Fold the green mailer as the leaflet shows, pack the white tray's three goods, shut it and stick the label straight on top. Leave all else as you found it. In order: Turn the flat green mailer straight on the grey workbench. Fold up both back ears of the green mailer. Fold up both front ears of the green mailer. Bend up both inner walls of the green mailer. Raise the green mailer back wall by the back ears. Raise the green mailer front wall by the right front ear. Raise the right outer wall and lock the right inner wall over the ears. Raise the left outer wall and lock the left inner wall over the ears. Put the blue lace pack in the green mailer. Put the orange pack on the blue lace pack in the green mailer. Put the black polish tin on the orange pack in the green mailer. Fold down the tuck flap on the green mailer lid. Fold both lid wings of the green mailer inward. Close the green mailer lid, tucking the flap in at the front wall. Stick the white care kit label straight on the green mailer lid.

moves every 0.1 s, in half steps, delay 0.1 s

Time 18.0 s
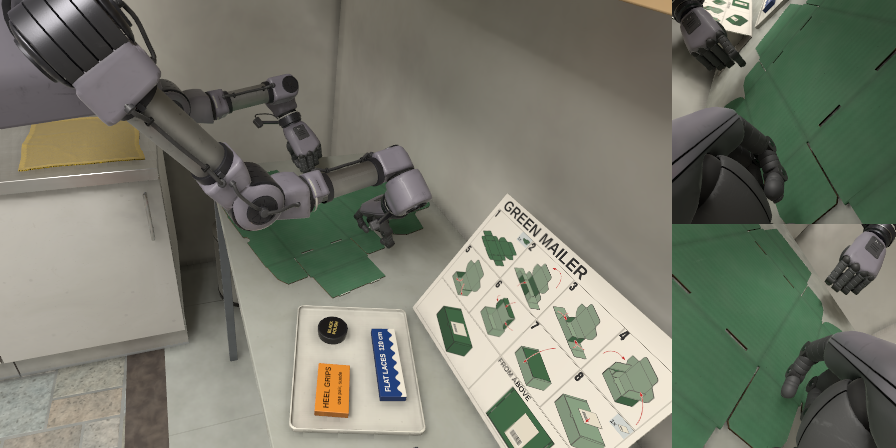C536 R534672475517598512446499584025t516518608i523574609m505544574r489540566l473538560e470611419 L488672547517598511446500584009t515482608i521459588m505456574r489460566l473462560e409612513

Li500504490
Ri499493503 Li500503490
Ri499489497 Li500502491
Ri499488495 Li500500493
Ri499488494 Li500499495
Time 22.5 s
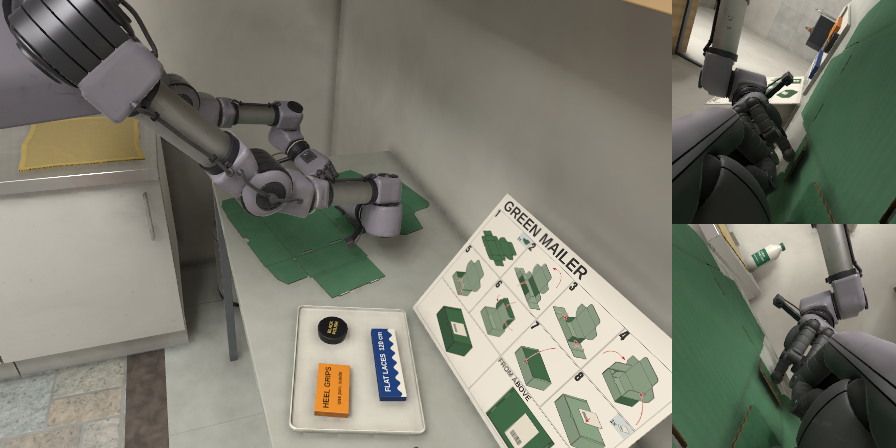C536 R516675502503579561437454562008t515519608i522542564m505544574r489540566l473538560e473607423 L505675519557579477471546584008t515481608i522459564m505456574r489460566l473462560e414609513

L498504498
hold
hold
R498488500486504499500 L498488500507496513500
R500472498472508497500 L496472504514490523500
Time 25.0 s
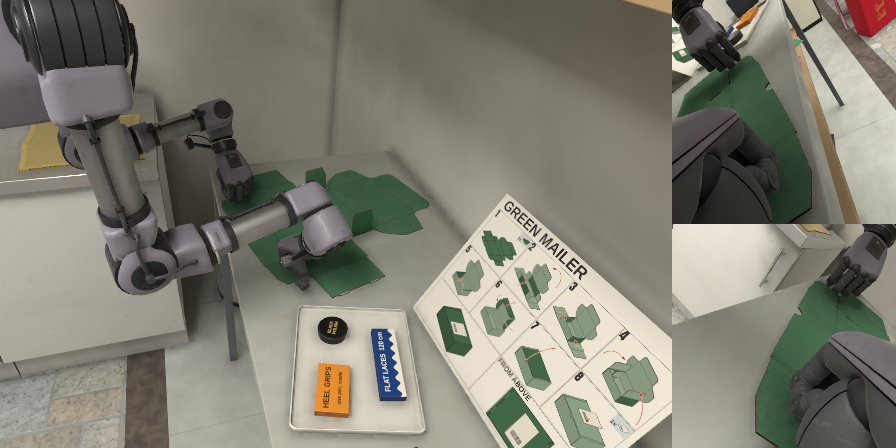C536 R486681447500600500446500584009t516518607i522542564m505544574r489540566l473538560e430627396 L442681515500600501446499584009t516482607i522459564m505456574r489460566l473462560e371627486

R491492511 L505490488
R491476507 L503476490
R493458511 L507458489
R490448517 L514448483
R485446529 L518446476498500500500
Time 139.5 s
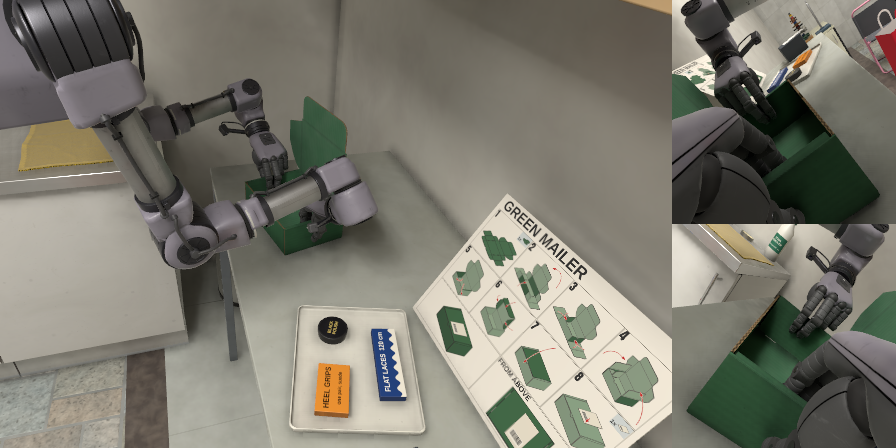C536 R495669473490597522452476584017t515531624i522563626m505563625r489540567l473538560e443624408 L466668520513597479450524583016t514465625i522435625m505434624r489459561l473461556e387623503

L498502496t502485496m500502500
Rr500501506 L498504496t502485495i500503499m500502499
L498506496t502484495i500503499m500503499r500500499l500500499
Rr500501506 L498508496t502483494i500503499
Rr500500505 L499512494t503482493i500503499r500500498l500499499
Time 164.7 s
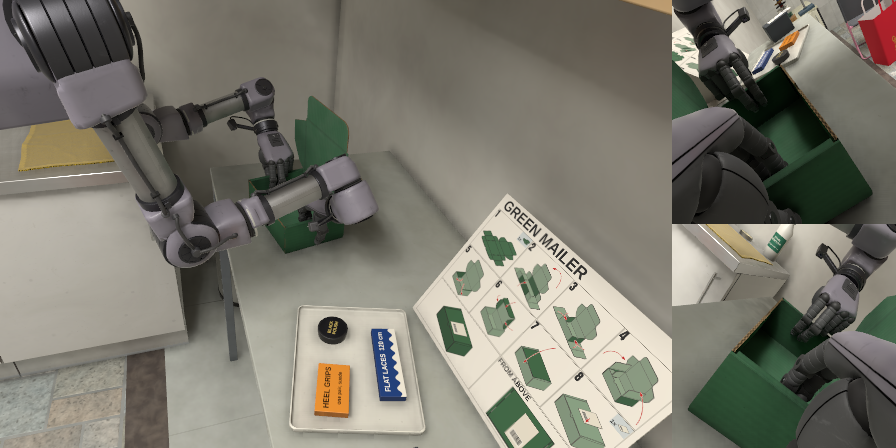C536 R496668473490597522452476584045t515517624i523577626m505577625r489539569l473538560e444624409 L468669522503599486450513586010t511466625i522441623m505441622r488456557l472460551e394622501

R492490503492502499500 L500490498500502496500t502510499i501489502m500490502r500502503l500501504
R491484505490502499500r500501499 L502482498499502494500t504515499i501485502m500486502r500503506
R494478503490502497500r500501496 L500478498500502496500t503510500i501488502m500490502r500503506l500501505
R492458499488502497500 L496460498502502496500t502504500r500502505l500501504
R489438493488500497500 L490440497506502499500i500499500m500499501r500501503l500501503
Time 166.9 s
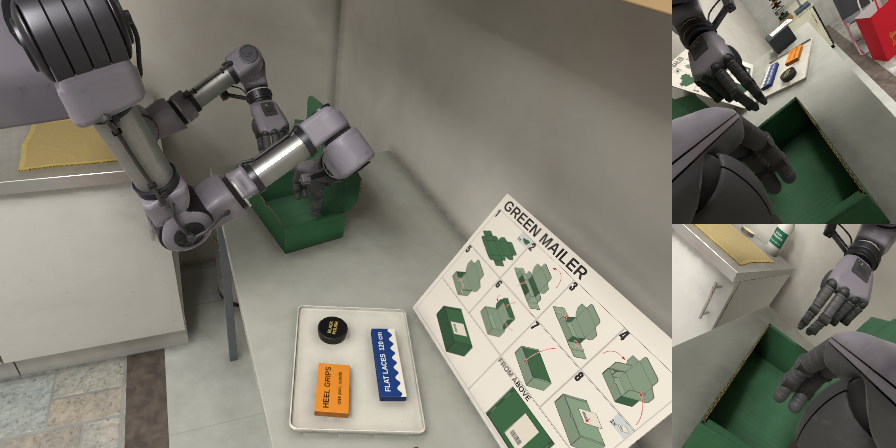C536 R491647473493599510452488587047t515516624i523577626m505577625r489540566l473538560e438622418 L463648521507599492451510587036t515479624i523428625m505428625r489460566l473462560e391622500

R494502499 B467520527
B458525534
B450529541
B445532544
B442533546
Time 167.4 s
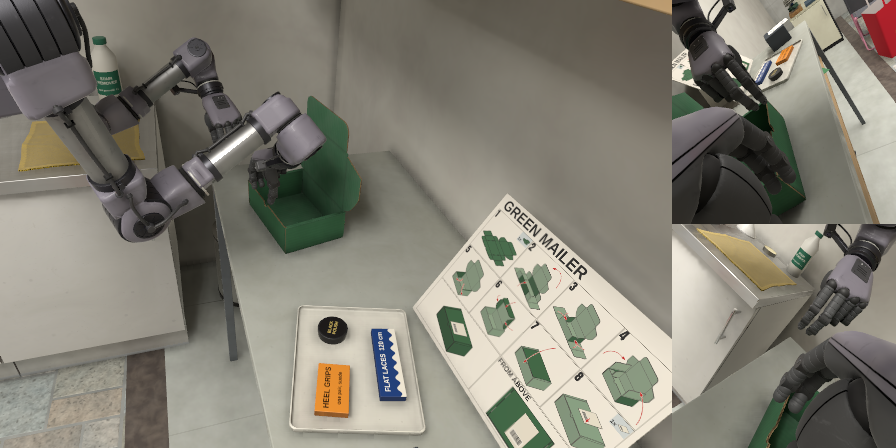C536 R459648484491599509442488580047t515516624i523577626m505577625r489540566l473538560e414622423 L426648529508599493441510580036t515479624i523428625m505428625r489460566l473462560e357622498

B442533547
B446531545
B453527539
B460523532
B469518525
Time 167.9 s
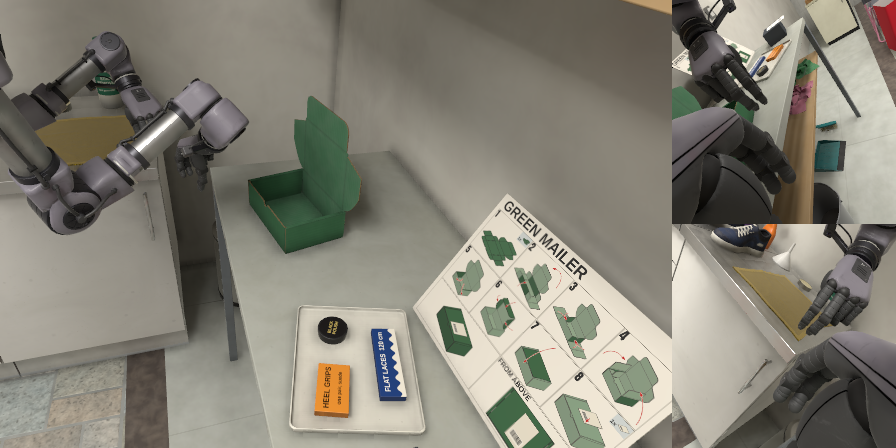C536 R420648492490599507430488571047t515516624i523577626m505577625r489540566l473538560e385622424 L380648531509599494429510570036t515479624i523428625m505428625r489460566l473462560e317622490

B481512516
hold
hold
hold
hold
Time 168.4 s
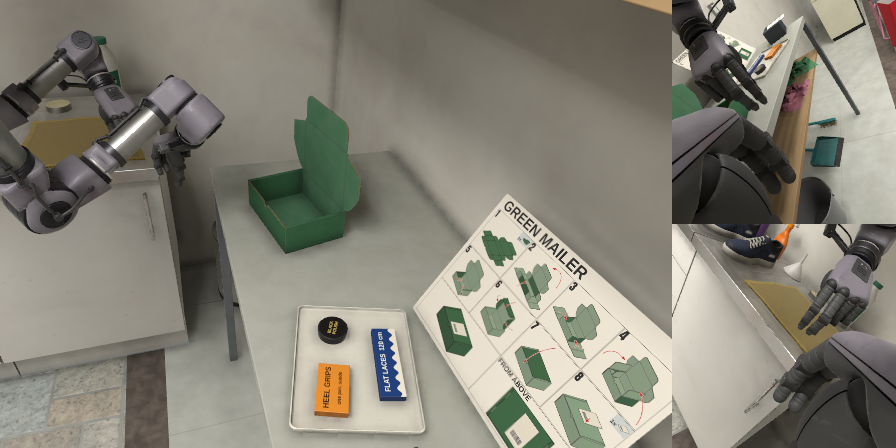C536 R413647492490599507428488569047t515516624i523577626m505577625r489540566l473538560e379622424 L372648531509599494427510568036t515479624i523428625m505428625r489460566l473462560e310622488

hold
hold
hold
R528502476500516500500t500497500i500503500m500503500
R555506453498530500500t500494500i501507500m500507500
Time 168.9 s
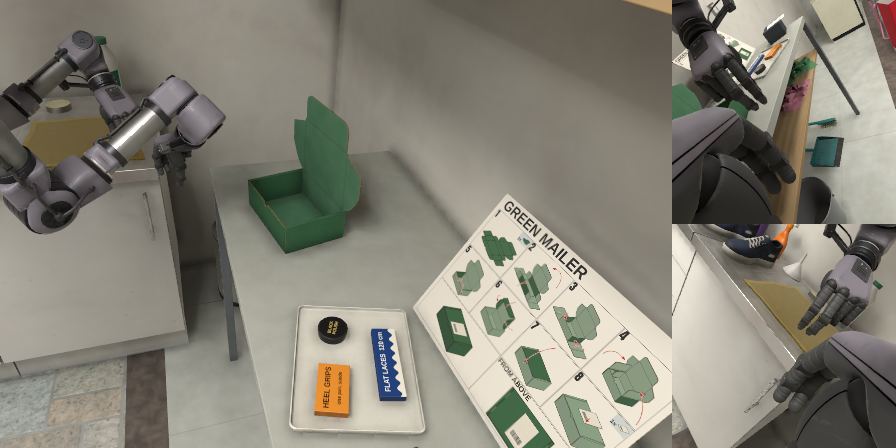C536 R415648491490599507431488572048t515515624i523578626m505578625r489540566l473538560e381623421 L371648531509599494427510568036t515479624i523428625m505428625r489460566l473462560e310622488

R568508438498536502500t500493500i501508500m500508500
R568508442498538502500
R567508444498538500500
R565508444498538500500
R568508440498538500500
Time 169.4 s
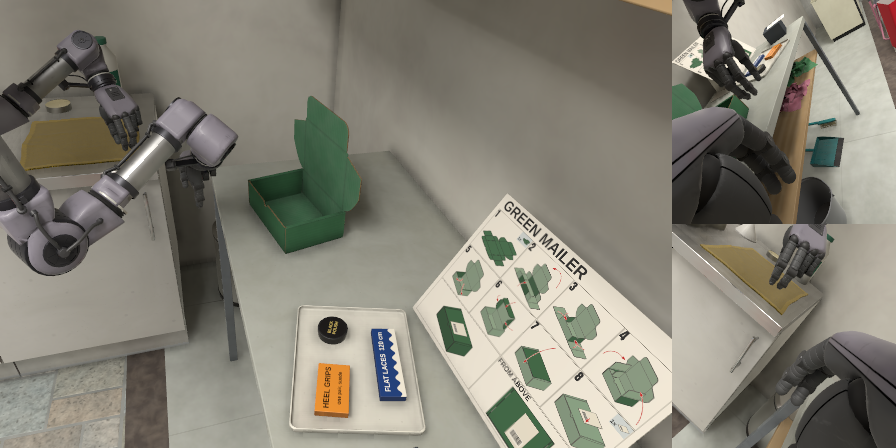C536 R432650476492599508459490591062t515508624i524586626m505586625r489540566l473538560e395625396 L371648531509599494427510568036t515479624i523428625m505428625r489460566l473462560e309622488

R568508442498538500500
R567508444498536500500
R568508442498538500500
R568508442498538500500
R568508442498538500500
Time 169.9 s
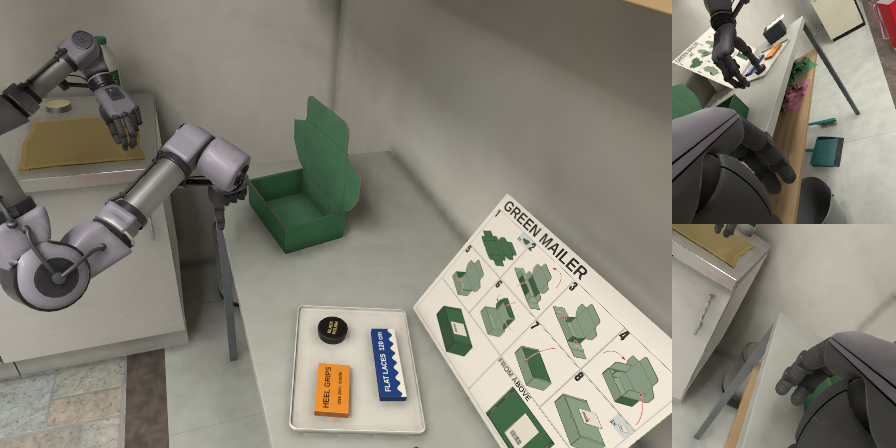C536 R450652460494600508492492599063t515508624i524586626m505586625r489540566l473538560e407617370 L371648531509599494427510568036t515479624i523428625m505428625r489460566l473462560e309622488

R565508444498536500500
R567508444498538500500
R568508442498538500500
R568508442496538500500
R568508442496536500500
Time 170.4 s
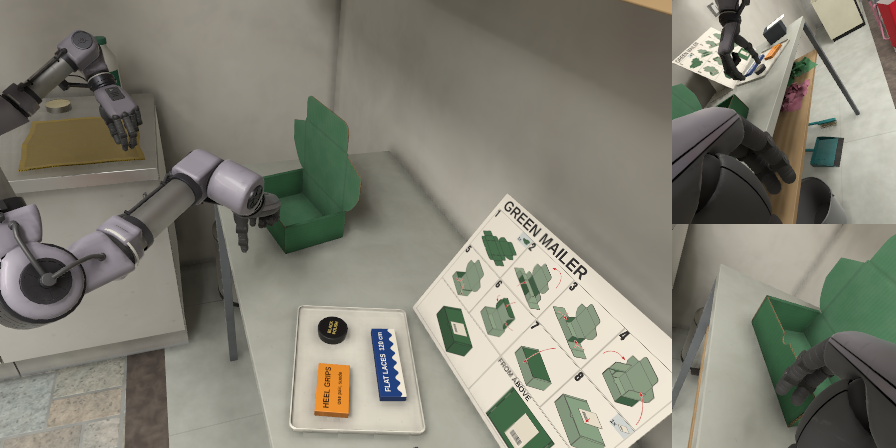C536 R468654445496600507526494596063t515508624i524586626m505586625r489540566l473538560e415604354 L371648531509599494427510568036t515479624i523428625m505428625r489460566l473462560e309622488

R567508444498536500500
R568506442498538500500
R568508442498538500500
R567508444496538500500
R567508446496538500500
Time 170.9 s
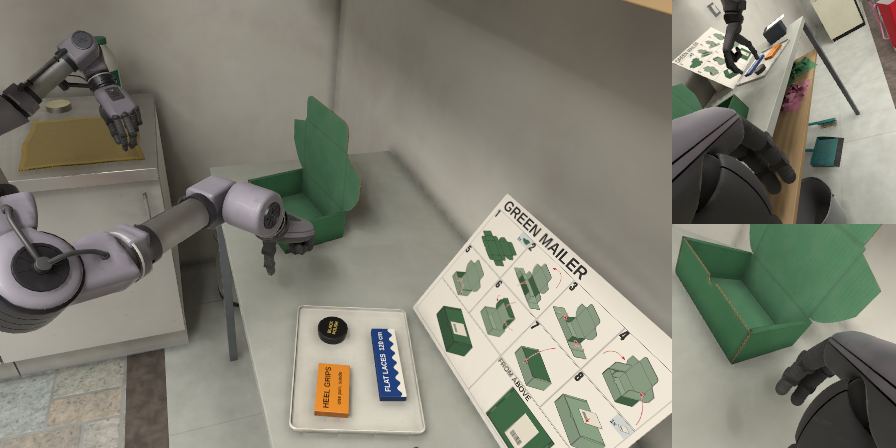C536 R486655430498600506557496582063t515508624i524586626m505586625r489540566l473538560e421594346 L371648531509599494427510568036t515479624i523428625m505428625r489460566l473462560e309622488

R567508444496538500500
R568508442498538500500
R568508442498536500500
R567508444496536500500
R567506444496538500500
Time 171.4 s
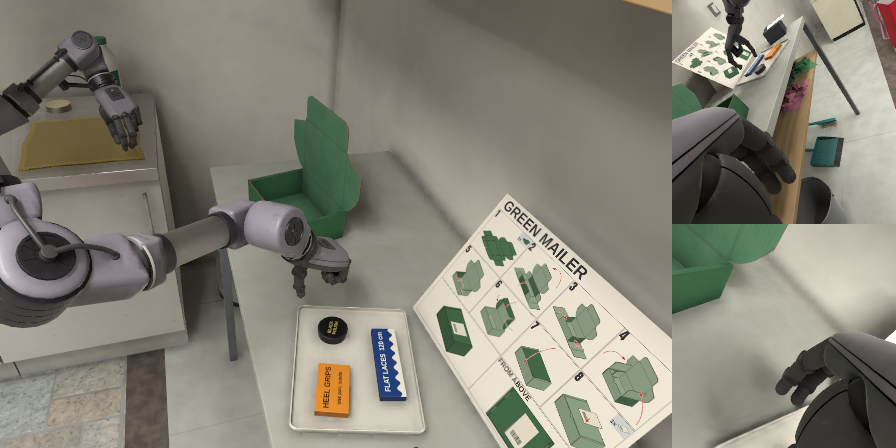C536 R504657415499600504581498559063t515508624i524586626m505586625r489540566l473538560e424591346 L371648531509599494427510568036t515479624i523428625m505428625r489460566l473462560e309622488

R567508444496538500500
R567508444496538498500
R569508444496538500500
R567508444496538500500
R570508442496538500500
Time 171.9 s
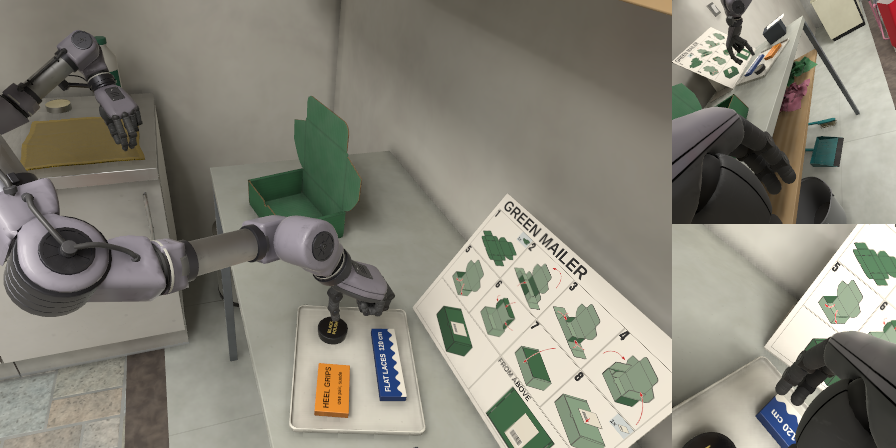C536 R522659400500600502596500528063t515508624i524586626m505586625r489540566l473538560e428594354 L371648531509599494427510568036t515479624i523428625m505428625r489460566l473462560e309622488

R568510442496538500500
R563508447496536500500
R539504469498522500500
R515502489
hold
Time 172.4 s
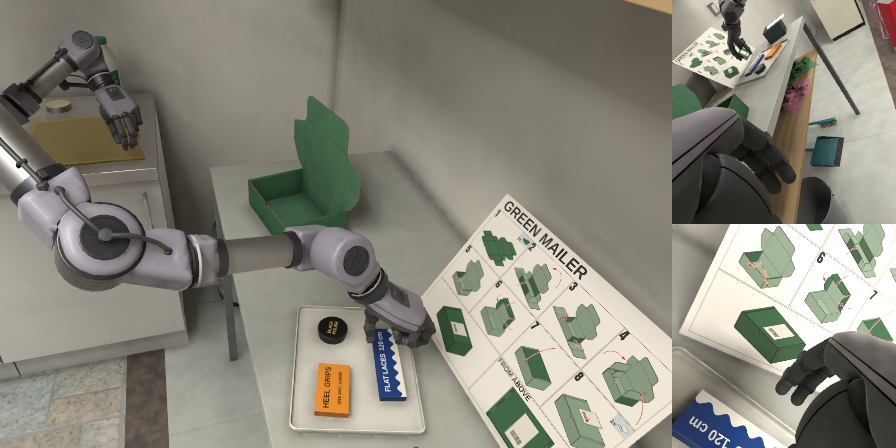C536 R534660389500600501600500504063t515508624i524586626m505586625r489540566l473538560e433596364 L371648531509599494427510568036t515479624i523428625m505428625r489460566l473462560e310622488

hold
hold
hold
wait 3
R498530502t500504500i500498500m500497500
R496558504i500496500m500495500
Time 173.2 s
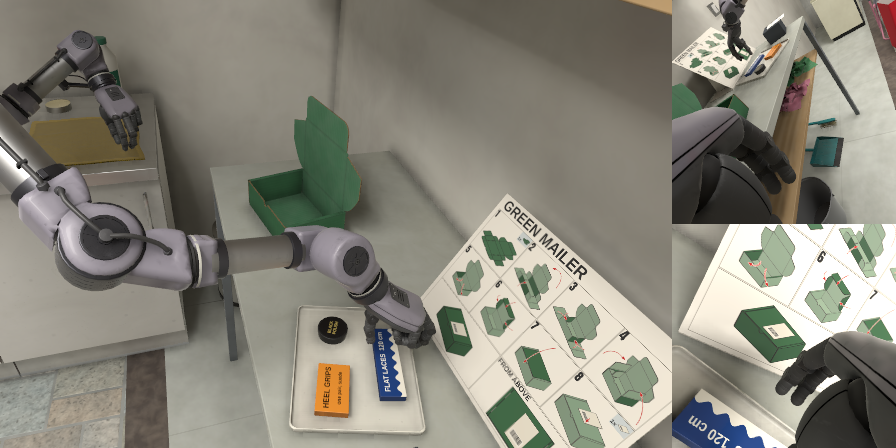C536 R534661389500600500600500504062t515508624i524586626m505586625r489540566l473538560e432597366 L371648531509599494427510568036t515479624i523428625m505428625r489460566l473462560e309622488

R495560506m500496500
R500542502t500502500i500500499m500499500
R502532498t501509499i500497499m500497499r500500498l500500499
R500530498t500501500i500499500m500499500r500500499l500499500
R498520502t500498500r500500501
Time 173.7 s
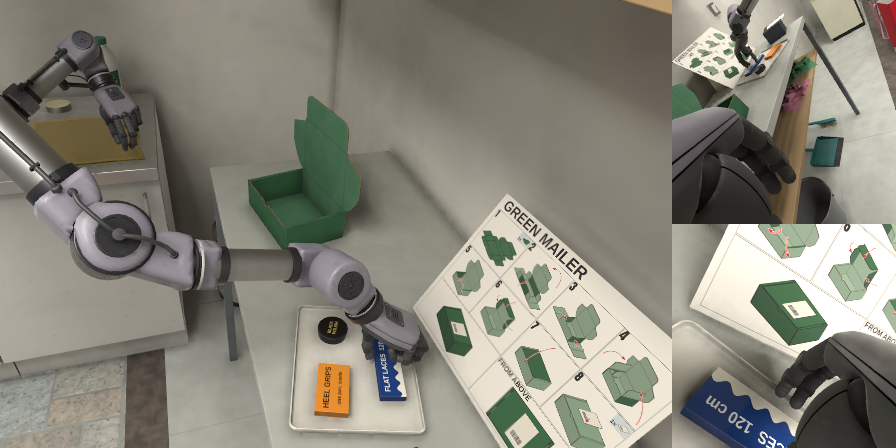C536 R534674390500600500600500505049t515517624i524581625m505580625r489540565l473538559e432601375 L371648531509599494427510568036t515479624i523428625m505428625r489460566l473462560e310622488

Rr500500501
hold
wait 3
Rt500504500i500497500m500497500
Rt500505500i500495500m500495500
Rt500505500i500495500m500495500
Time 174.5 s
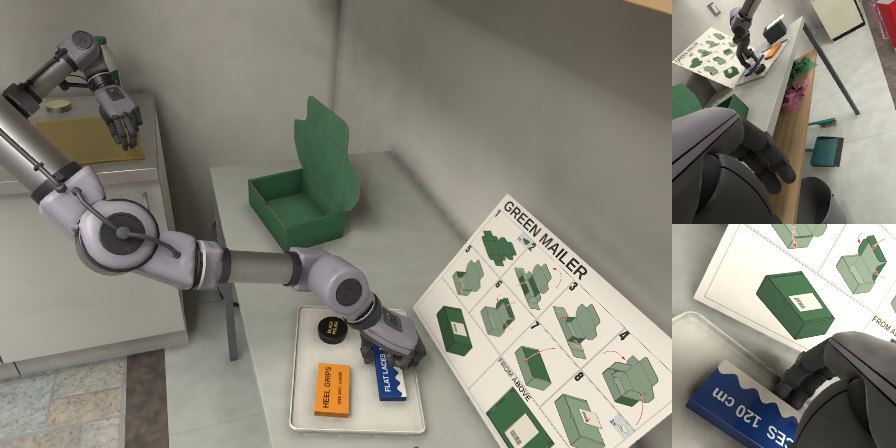C536 R533675390500600500600500504048t515515624i523579625m505578625r489540566l473537560e432602376 L371648531509599494427510568036t515479624i523428625m505428625r489460566l473462560e310622488

Rt500504500i500495500m500495500
Rt500504500i500495500m500495500
Rt500499500i500495500m500501500
Rt500504500i500499500m500499500
Rt501511498i500497499m500496498r500500498l500501498
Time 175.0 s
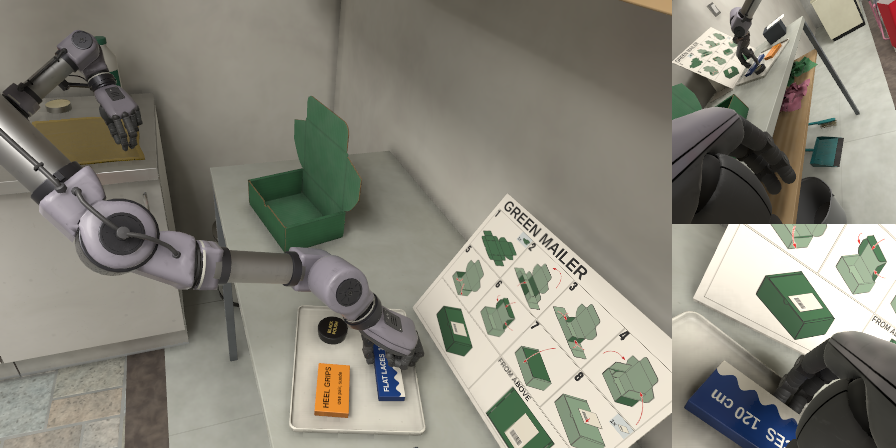C536 R533675390500600500600500504043t515516624i523574626m505575625r489540566l473537560e432602376 L371648531509599494427510568036t515479624i523428625m505428625r489460566l473462560e309622488

Rt502518497i500494499m500492498r500500497l500500497
Rt501517497i499492499m500492498r500500497
Rt501517497i499490498m500491498r500500497l500500498
Rm500490498r500500497l500500498
Rr500500497l500500498
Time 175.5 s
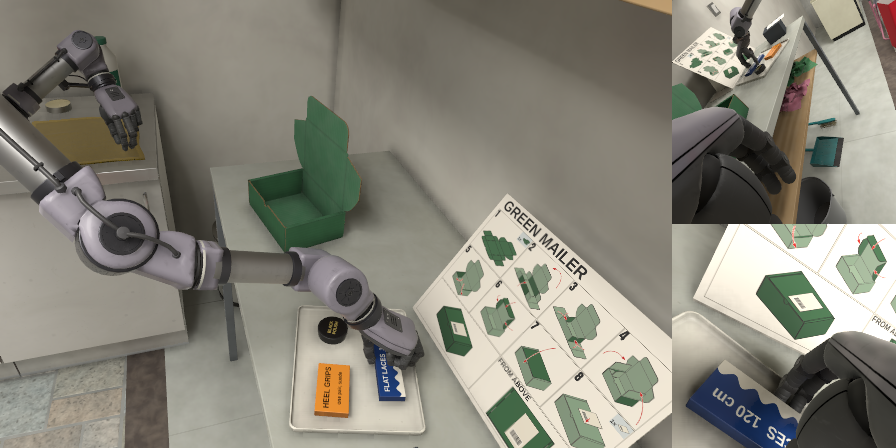C536 R533675390500600500600500504039t515519624i523574625m505574625r489540562l473537556e432602376 L371648531509599494427510568036t515479624i523428625m505428625r489460566l473462560e309622488

Rm500491498r500500497l500500498
hold
R500482498t502518496r500501497l500501498
R502448498
R500422504
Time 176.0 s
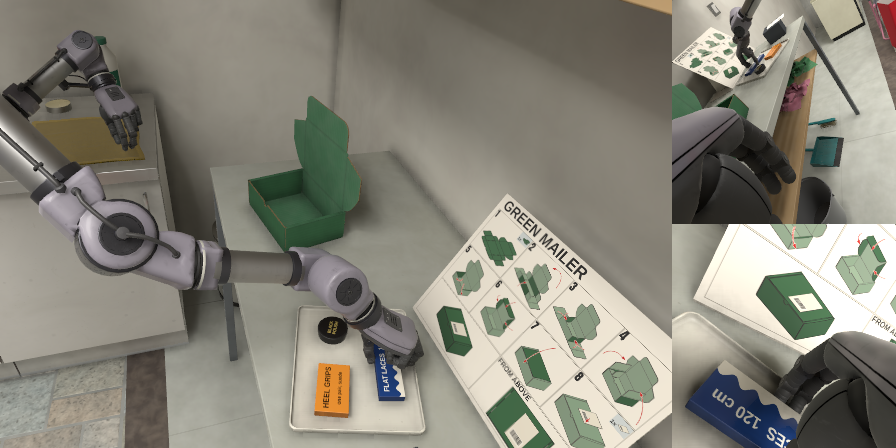C536 R533673390500600500600500504039t515519624i523573625m505573625r488541557l473538553e432601372 L371648531509599494427510568036t515479624i523428625m505428625r489460566l473462560e309622488

R492414517500498500500r500501499l500501498
R480430542500492500500
R467452571500486500500
R457474593500482502500
R455484600502480502500r500501499l500501500
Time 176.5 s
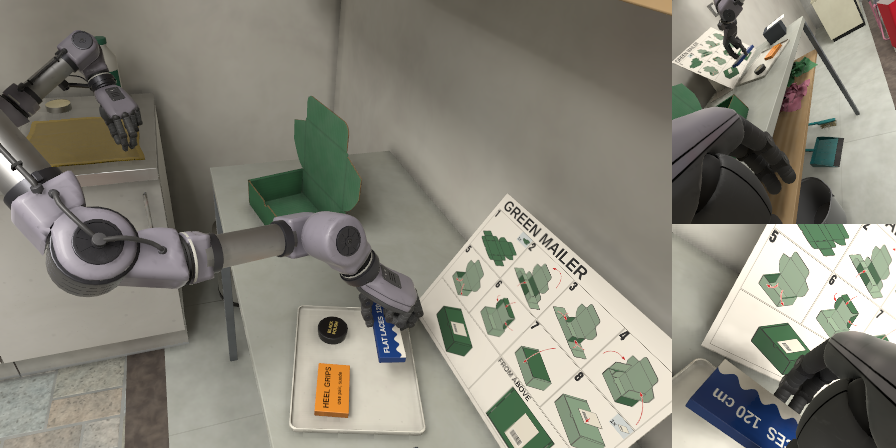C536 R527655403500600500599500513039t515519624i523573625m505573625r488542556l472539551e430598363 L371648531509599494427510568036t515479624i523428625m505428625r489460566l473462560e310622488

R455486602502480500500
R455488602500480500500
R454488604500480500500
R454488604500480502500
R455488600500480502500
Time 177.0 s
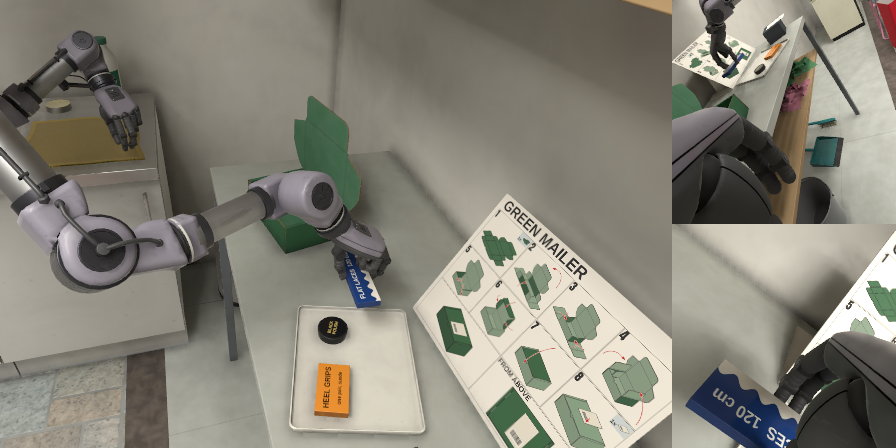C536 R515652430500600500595500530039t515519624i523573625m505573625r488543555l472540551e425608375 L371648531509599494427510568036t515479624i523428625m505428625r489460566l473462560e310622488

R454486604500480500500
R454488604502480500500
R455490602502480500500
R455492602500480500500
R455496602500480500500
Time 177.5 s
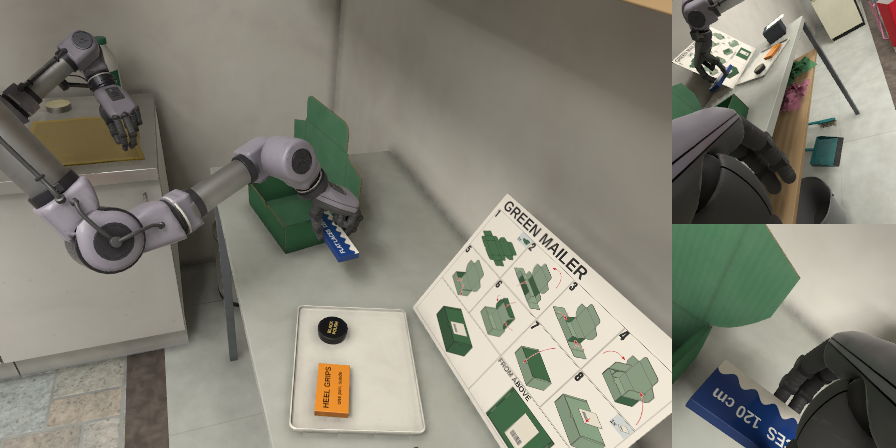C536 R505649454500600500589500546039t515519624i523573625m505573625r488543555l472540551e419615396 L371648531509599494427510568036t515479624i523428625m505428625r489460566l473462560e310622488

R456500604500478500500
R457504602500478502500
R457504602500478500500
R454506604500476500500
R457506600500476500500
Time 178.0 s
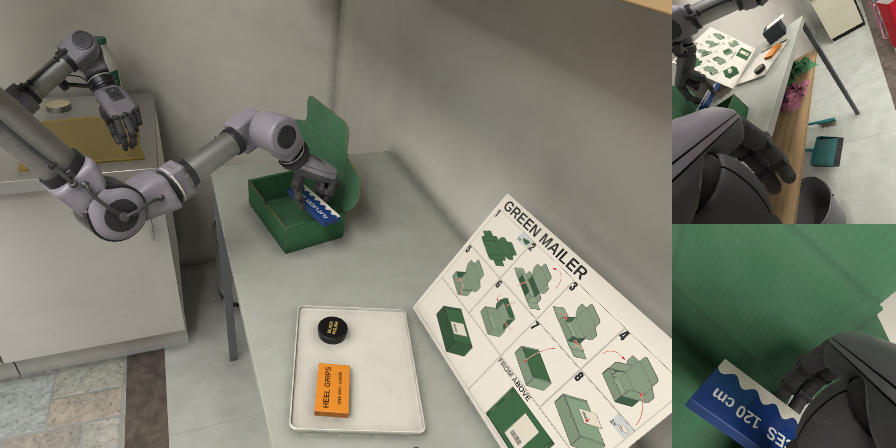C536 R493649482500600500578500562039t515519624i523573625m505573625r488543555l472540551e411616419 L371648531509599494427510568036t515479624i523428625m505428625r489460566l473462560e310622488

R457506600502478500500
R467504579502482500500
R482502543
hold
hold
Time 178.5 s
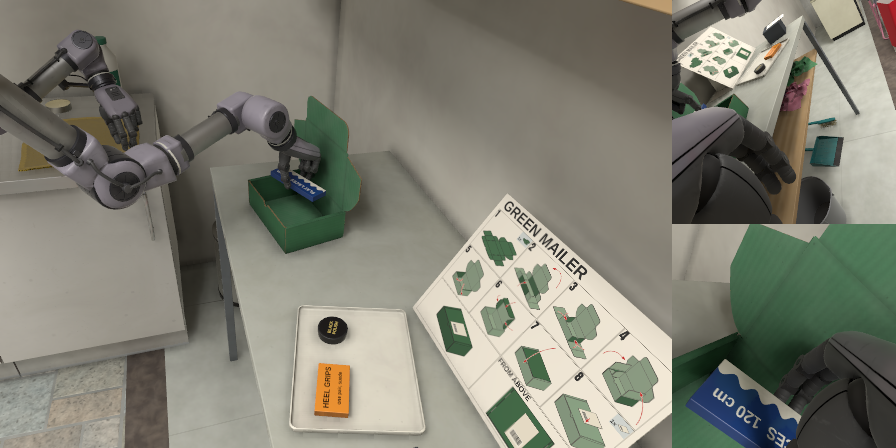C536 R485650501500600500568500573039t515519624i523573625m505573625r488543555l472540551e408612431 L371648531509599494427510568036t515479624i523428625m505428625r489460566l473462560e310622488

hold
hold
R500536498
R500570498
R498588498
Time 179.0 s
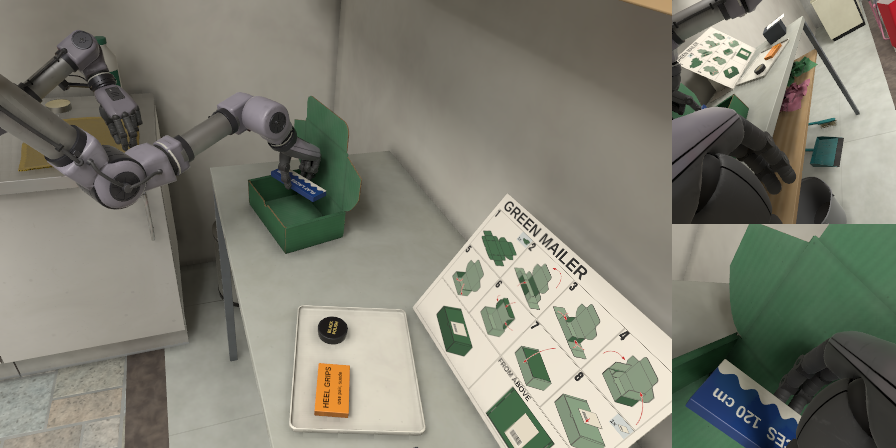C536 R485655500500600500568500573039t515519624i523573625m505573625r488543555l472540551e408613430 L372648531509599494427510568036t515479624i523428625m505428625r489460566l473462560e310622488

R500580502
R500564502
R500546500
R500534500
R500528500
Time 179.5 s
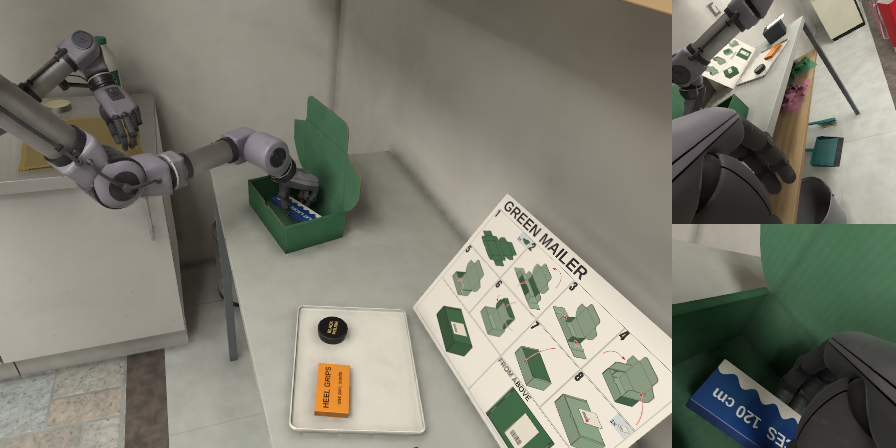C536 R485673500500600500568500573039t515519624i523573625m505573625r488543555l472540551e408612431 L371648531509599494427510568036t515479624i523428625m505428625r489460566l473462560e310622488

R500514500
hold
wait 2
Rt501513498i500494499m500493498
Rt500504500i500498500m500498500
Rt500499500i500501500m500501500
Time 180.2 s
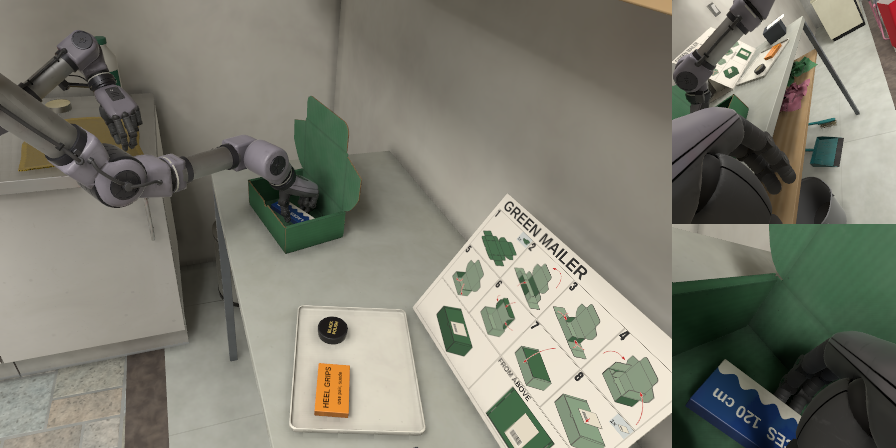C536 R485675500500600500568500573041t514518625i523574625m505574626r488543555l472540551e408612432 L371648531509599494427510568036t515479624i523428625m505428625r489460566l473462560e310622488

hold
Ri500501500m500501500
Rt500500499i500501500m500501500
Rt500498500i500503500m500503500
Rt500494500i501506500m500507500r500499503l500499502
Rt500491500i501509500m500509500r500497506l500499504
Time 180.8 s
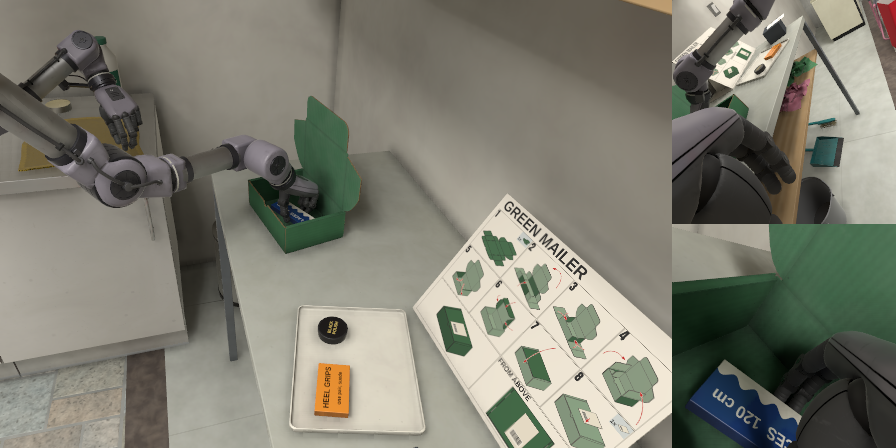C536 R485675500500600500568500573046t514516624i523577625m505577626r488543555l472540551e408612432 L371648531509599494427510568036t515479624i523428625m505428625r489460566l473462560e309622488

Rt501490500i501510500m500510500r500497507l500499504
Rt501491500i501509500m500509500r500499506l500499505
Rr500500505l500499504
Rt500497500l500499503
hold
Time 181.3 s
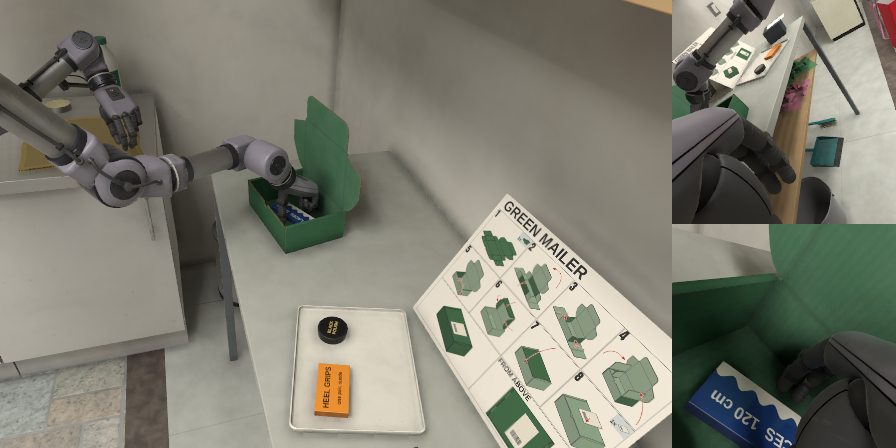C536 R485675500500600500568500573073t515503624i524590625m505591626r489540566l473538559e408612432 L371648531509599494427510568036t515479624i523428625m505428625r489460566l473462560e309622488

Rl500500501
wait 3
R500494500
R500462500
R500428500
R500406500
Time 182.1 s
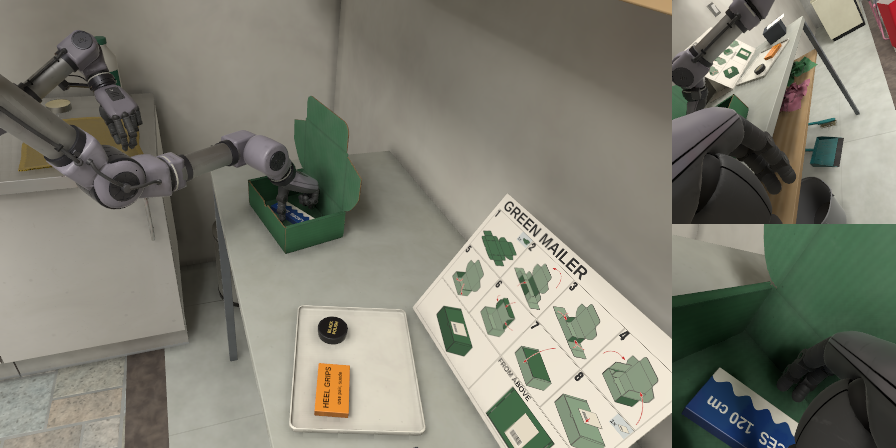C536 R485667500500600500568500573073t515502624i524590625m505591626r489540566l473538559e407613431 L371648531509599494427510568036t515479624i523428625m505428625r489460566l473462560e309622488

R500408496
R504418478500504500500
R508436455498510500500
R512462429498516502500
R514484415500518502500
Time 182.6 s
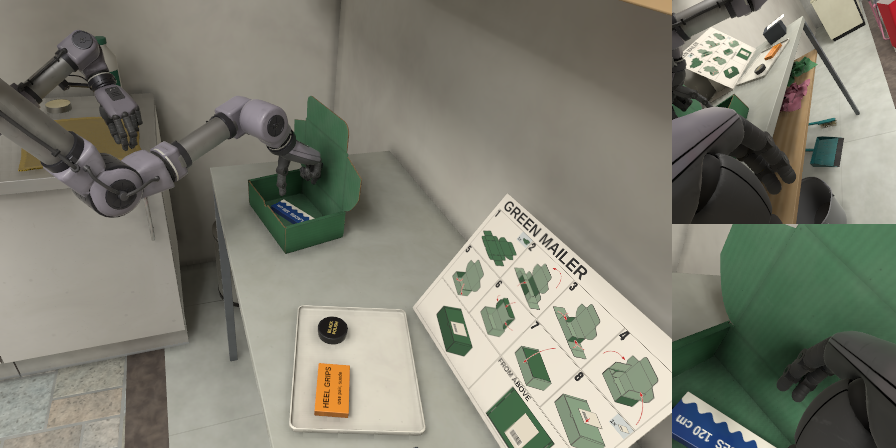C536 R486649492500600500573500569073t515502624i524590625m505591626r489540566l473538559e408615425 L371648531509599494427510568036t515479624i523428625m505428625r489460566l473462560e309622488

R514498407500520500500
R514500407500520500500
R515498405500520500500
R517498405500520500500
R517502405500520500500
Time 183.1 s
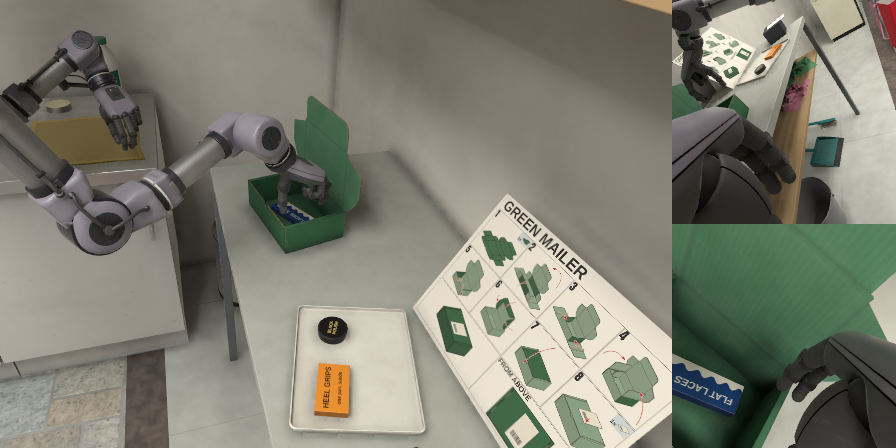C536 R490648467501600500584499554073t515502624i524590625m505591626r489540566l473538559e410620403 L371648531509599494427510568036t515479624i523428625m505428625r489460566l473462560e309622488

R517504401500520502500
R519506397498520502500
R522510394498520500500
R522514394500520500500
R522516390500522500500
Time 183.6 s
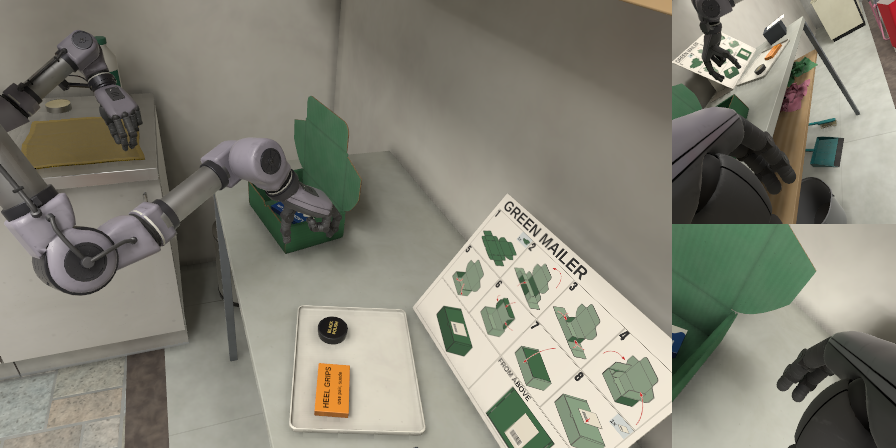C536 R495650440500600500593500538073t515502624i524590625m505591626r489540566l473538559e414614374 L371648531509599494427510568036t515479624i523428625m505428625r489460566l473462560e309622488

R524516392500520500500
R524516392500520500500
R524518390500520500500
R522518392500520500500
R522518390500520500500
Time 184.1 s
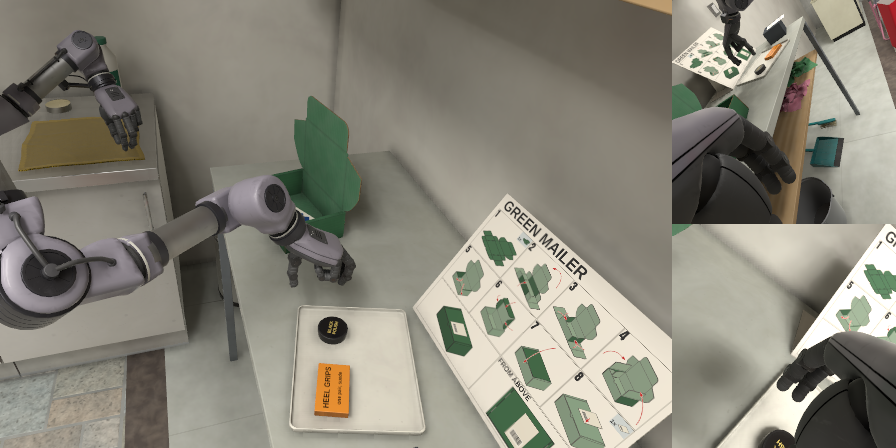C536 R501655411500600500598500520073t515502624i524590625m505591626r489540566l473538559e420596348 L371648531509599494427510568036t515479624i523428625m505428625r489460566l473462560e309622488

R524516390500520500500
R524516390500520500500
R524518392500522500500
R524518390500522500500
R521516398500520500500
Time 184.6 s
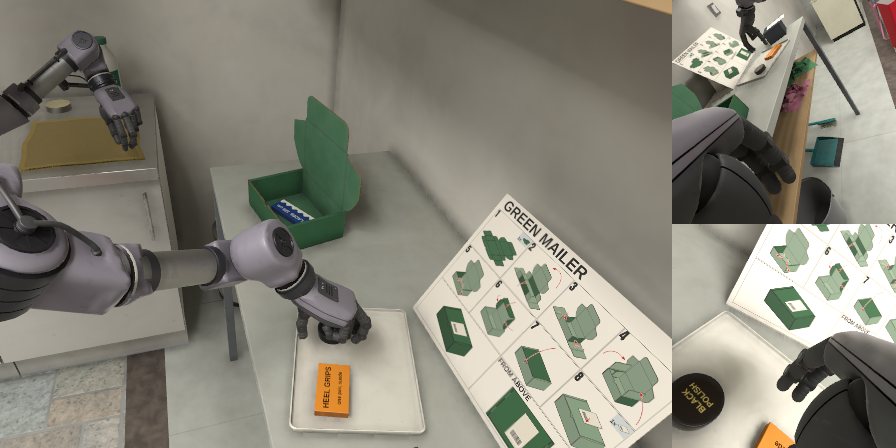C536 R508660380500600501600500500073t515502624i524590625m505591626r489540566l473538559e426574335 L371648531509599494427510568036t515479624i523428625m505428625r489460566l473462560e309622488

R514508435
R504502476498504500500
R500500498
hold
hold
